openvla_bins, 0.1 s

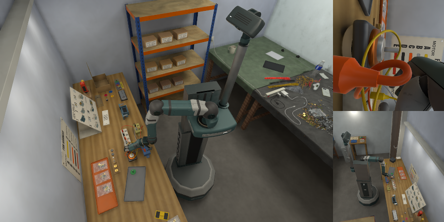R -317 289 1420, -65 7 75, -68 38 -63, 20, tips 17 22 106, 17 70 108, 6 44 75. Base. Camera 1311, 0 -67 -75

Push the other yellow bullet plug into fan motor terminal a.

133 124 120 128 127 127 48 128 128 128 128 128 128 128 128 128 128 128 128
